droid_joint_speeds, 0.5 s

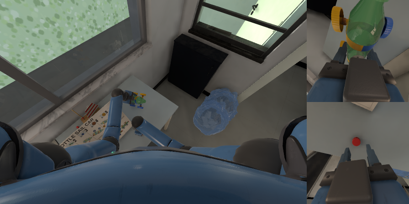R joints -52 5 83 0 -87 -26, 316 89 66, 1 1 -100, 98 -21 1, 50. L joints 1 9 85 19 -74 -112, 565 151 128, 33 -32 -89, -87 25 -42, 61. Torso joints 794. Base. Camera 96 0 941, 48 -1 -88, -2 -100 0

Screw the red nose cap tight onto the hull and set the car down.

[-0.04, 0.04, -0.07, -0.01, 0.02, -0.01, 0.47, 0.01, 0.01, -0.01, 0.01, 0.00, -0.01, 0.38, 0.000, 0.000, 0.000, 0.000]
